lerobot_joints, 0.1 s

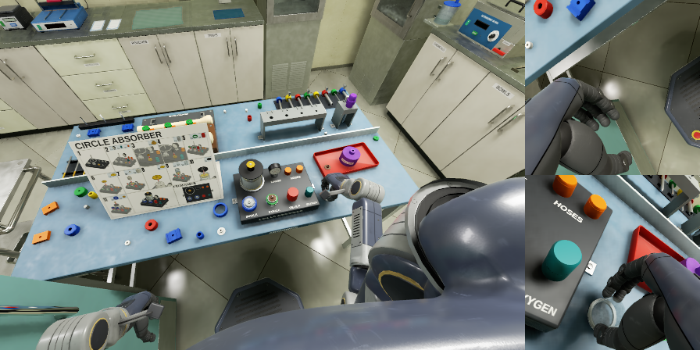R joints -22 -10 56 97 25 -58 -28, 381 -385 36, 0 0 -100, 99 -17 0, 32, tips 15 22 124, 24 68 125, 7 71 125, -10 42 56, -22 42 51. L joints -26 -51 27 133 19 -76 7, 157 252 94, -47 0 -88, -88 0 47, 40, tips 15 -19 124, 21 -74 125, 4 -74 126, -12 -75 122, -27 -77 109. Torso joints 739. Base. Head -18 56. Camera 98 -23 738, 53 -17 -83, -31 -95 0
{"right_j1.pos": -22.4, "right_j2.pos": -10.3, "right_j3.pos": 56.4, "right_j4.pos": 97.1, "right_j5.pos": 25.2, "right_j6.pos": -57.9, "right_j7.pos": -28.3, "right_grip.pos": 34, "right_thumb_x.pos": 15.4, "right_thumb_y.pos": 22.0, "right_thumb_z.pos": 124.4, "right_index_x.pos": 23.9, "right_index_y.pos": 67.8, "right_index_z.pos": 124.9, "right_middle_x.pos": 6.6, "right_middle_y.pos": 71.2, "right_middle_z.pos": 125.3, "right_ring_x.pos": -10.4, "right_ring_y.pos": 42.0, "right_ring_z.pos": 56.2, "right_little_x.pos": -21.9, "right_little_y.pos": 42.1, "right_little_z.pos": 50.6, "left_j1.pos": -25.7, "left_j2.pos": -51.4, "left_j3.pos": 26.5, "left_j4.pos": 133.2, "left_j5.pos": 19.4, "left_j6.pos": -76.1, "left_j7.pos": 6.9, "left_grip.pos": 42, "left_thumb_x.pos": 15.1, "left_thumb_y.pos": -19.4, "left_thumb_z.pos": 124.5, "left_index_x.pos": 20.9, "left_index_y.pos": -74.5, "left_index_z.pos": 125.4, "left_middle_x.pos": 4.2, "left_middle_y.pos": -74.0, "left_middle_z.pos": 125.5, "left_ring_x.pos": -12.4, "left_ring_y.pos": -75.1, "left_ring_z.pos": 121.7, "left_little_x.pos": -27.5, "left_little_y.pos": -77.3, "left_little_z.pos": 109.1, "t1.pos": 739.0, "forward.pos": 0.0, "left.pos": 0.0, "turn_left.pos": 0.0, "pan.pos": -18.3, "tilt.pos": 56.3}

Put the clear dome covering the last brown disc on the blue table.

{"right_j1.pos": -22.4, "right_j2.pos": -10.5, "right_j3.pos": 55.6, "right_j4.pos": 95.4, "right_j5.pos": 25.0, "right_j6.pos": -55.8, "right_j7.pos": -27.9, "right_grip.pos": 18, "right_thumb_x.pos": 15.5, "right_thumb_y.pos": 28.2, "right_thumb_z.pos": 123.3, "right_index_x.pos": 22.9, "right_index_y.pos": 65.3, "right_index_z.pos": 124.3, "right_middle_x.pos": 6.5, "right_middle_y.pos": 67.4, "right_middle_z.pos": 124.2, "right_ring_x.pos": -10.1, "right_ring_y.pos": 41.8, "right_ring_z.pos": 56.5, "right_little_x.pos": -21.4, "right_little_y.pos": 41.8, "right_little_z.pos": 51.1, "left_j1.pos": -25.7, "left_j2.pos": -51.4, "left_j3.pos": 26.5, "left_j4.pos": 133.1, "left_j5.pos": 19.3, "left_j6.pos": -76.1, "left_j7.pos": 6.9, "left_grip.pos": 42, "left_thumb_x.pos": 15.3, "left_thumb_y.pos": -18.8, "left_thumb_z.pos": 124.6, "left_index_x.pos": 20.9, "left_index_y.pos": -73.9, "left_index_z.pos": 125.9, "left_middle_x.pos": 4.1, "left_middle_y.pos": -74.0, "left_middle_z.pos": 125.6, "left_ring_x.pos": -12.4, "left_ring_y.pos": -75.1, "left_ring_z.pos": 121.7, "left_little_x.pos": -27.4, "left_little_y.pos": -77.2, "left_little_z.pos": 109.1, "t1.pos": 739.1, "forward.pos": -0.1, "left.pos": 0.0, "turn_left.pos": 0.0, "pan.pos": -18.3, "tilt.pos": 56.3}
